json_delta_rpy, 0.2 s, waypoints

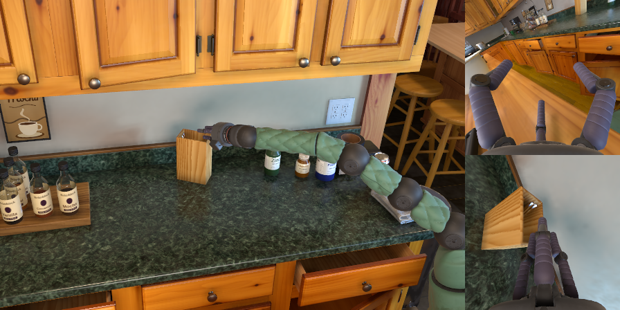R 57 -1080 222, -30 -89 -35, -10 -33 94, 28. L 486 68 135, 6 -100 -7, -99 -7 11, 102. Camera 1432 -214 1133, -75 -41 -53, -50 86 4

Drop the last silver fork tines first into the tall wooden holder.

{"right": {"position": {"x": 16.4, "y": 33.3, "z": 18.0}, "grip": 0.42}, "left": {"position": {"x": 0.0, "y": 0.6, "z": 0.0}, "rotation": {"roll": -0.1, "pitch": 0.0, "yaw": 0.0}}}
